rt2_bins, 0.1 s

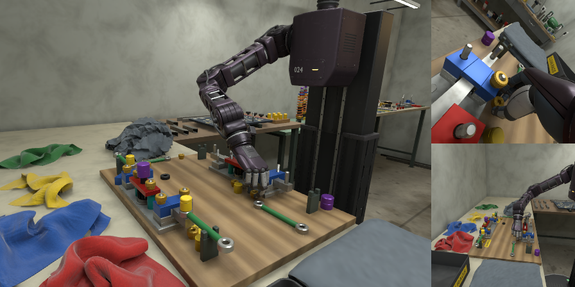R 426 104 38, 0 0 -100, 0 100 0, 16, tips 12 23 106, 20 52 106, 6 52 106, -8 34 56, -18 33 50. Base. Camera 879 545 319, -58 -78 -25, -81 59 3

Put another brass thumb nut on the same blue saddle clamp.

0 128 128 128 128 128 128 253 129 133 126 128 126 127 127 126 126 128 128 126 128 128 127 128 128 128
